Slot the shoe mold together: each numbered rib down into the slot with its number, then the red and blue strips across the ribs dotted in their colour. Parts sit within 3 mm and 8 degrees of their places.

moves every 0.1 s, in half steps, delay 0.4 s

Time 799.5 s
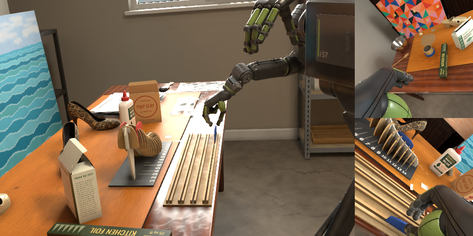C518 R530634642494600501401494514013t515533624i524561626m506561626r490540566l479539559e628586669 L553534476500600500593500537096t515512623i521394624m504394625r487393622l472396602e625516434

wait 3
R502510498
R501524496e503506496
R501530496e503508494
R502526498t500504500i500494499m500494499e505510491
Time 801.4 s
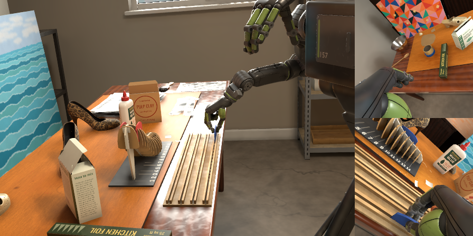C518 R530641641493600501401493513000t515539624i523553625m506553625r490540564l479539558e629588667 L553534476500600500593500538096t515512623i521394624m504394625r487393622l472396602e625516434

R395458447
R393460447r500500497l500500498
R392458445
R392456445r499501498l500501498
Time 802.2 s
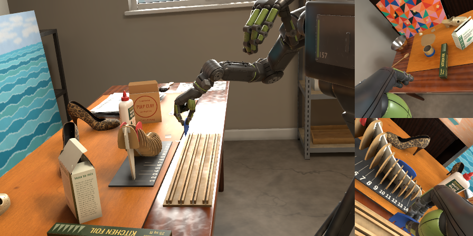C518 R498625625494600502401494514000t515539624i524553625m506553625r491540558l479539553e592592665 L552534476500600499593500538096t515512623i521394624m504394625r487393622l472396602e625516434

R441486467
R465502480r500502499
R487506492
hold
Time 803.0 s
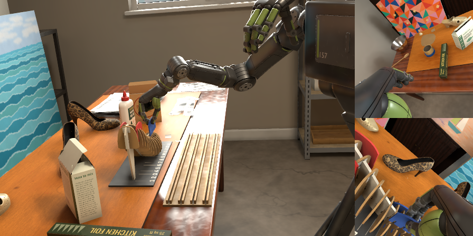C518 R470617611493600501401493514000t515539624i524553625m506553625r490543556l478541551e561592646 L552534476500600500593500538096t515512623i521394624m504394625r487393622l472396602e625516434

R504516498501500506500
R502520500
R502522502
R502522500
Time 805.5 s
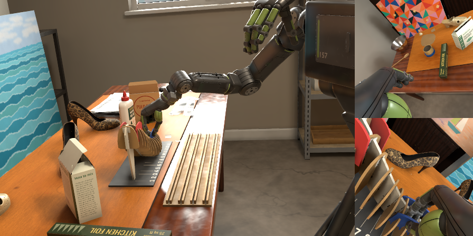C518 R470629611489599503402489514000t515539624i524553625m507553625r490543556l478541551e565596644 L552534476500600500593500538096t515512623i521394624m504394625r487393622l472396602e625516434

hold
Rt500499500i500503500m500504500r500499502l500499503
Ri500502500r500498506
R502486500499498496500i500502500m499502500r500499504l501497504
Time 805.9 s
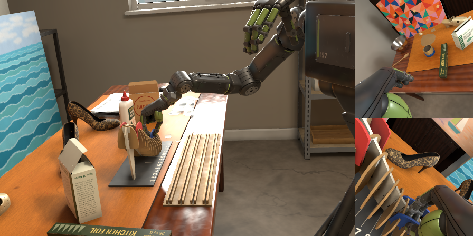C518 R470629611489599503402489514005t515535624i524555625m507556625r490543556l478541551e565596644 L552534476500600500593500538096t515512623i521394624m504394625r487393622l472396602e625516434

R500468500497498490500r500497504l501499505
R505462509497498488500r500498504
R521474522497498488500
R525490521497500490500l500500502
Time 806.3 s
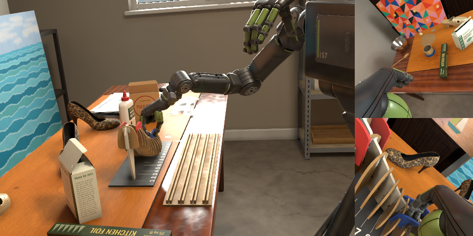C518 R470629611490599503402490514011t515533624i524559625m507560625r490541560l478540554e565596644 L552534476500600500593500538096t515512623i521394624m504394625r487393622l472396602e625516434

R516500512r500501502e504492514
R506508501
R502512500
R500516500
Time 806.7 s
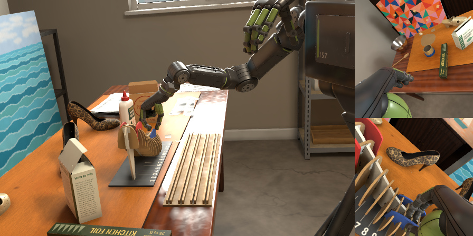C518 R473623613498600500401498513012t515533624i524560625m507561625r490539564l479539558e563593646 L552535476500600500593500538096t515512623i521394624m504394625r487393622l472396602e625516434

R502516500
R504514499
hold
Ri500502501
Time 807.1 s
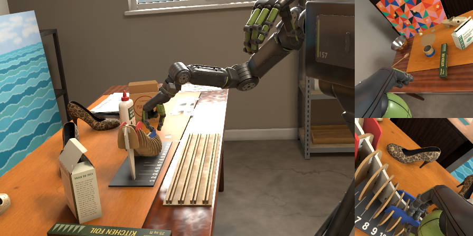C518 R473625614499600500401499513012t515533624i524560625m507561625r490540566l479539559e564593648 L552534476500600500593500538096t515512623i521394624m504394625r487393622l472396602e625516434

hold
Rm500500501
R502490502
R502464502i500503501
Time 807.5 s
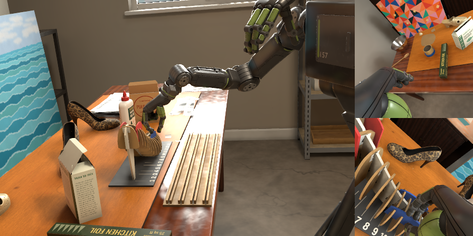C518 R473627614498600500401499513011t515533624i524559625m506560625r490540566l479539559e564593648 L553534476500600500593500538096t515512623i521394624m504394625r487393622l472396602e625516434

R508428499t500493500i500508500m500507500
R522402497i500506500
R536394495t500489501i500510500m500511500
R550402494t500491500i500507500m500508500
R549422492t500490500i500509500m500509500
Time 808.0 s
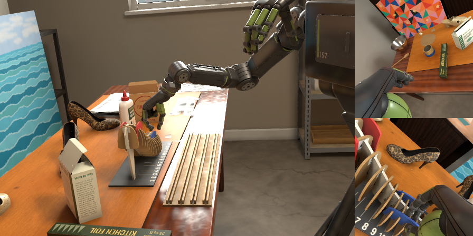C518 R474622614499600500401499513013t515533624i524562626m506561626r490540566l479539559e564592648 L552535476500600500593500538096t515512623i521394624m504394625r487393622l472396602e625516434

R540442495t500490500i500509500m500509500
R526464497
R512484498
hold
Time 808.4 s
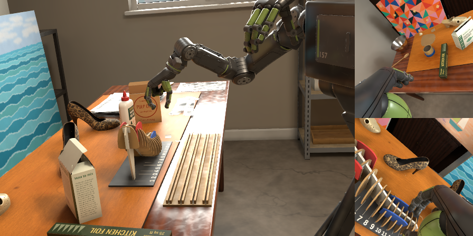C518 R482601613499600500401499513035t515522624i524572626m507572626r490540566l479539559e561587652 L553534476500600500593500537096t515512623i521394624m504394625r487393622l472396602e625516434

R502498500
hold
hold
hold
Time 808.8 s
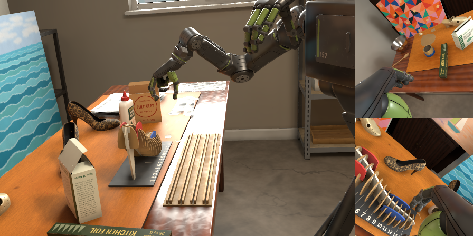C518 R486595612499600500401499513051t515513625i524580626m507580626r490540566l479539559e561585653 L552534476500600500593500538096t515512623i521394624m504394625r487393622l472396602e625516434

R502496500
hold
hold
hold
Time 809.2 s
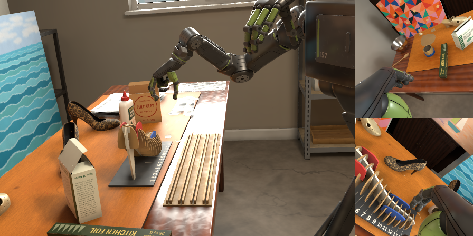C518 R486595612499600500401499513052t515513625i524580626m507580626r490540566l479539559e561585653 L552534476500600500593500538096t515512623i521394624m504394625r487393622l472396602e625516434

hold
hold
hold
hold
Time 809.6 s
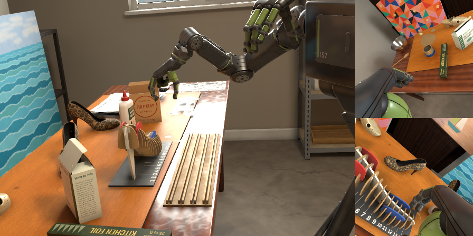C518 R486595612499600500401499513052t515513625i524580626m507580626r490540566l479539559e561585653 L552534476500600500593500538096t515512623i521394624m504394625r487393622l472396602e625516434

done
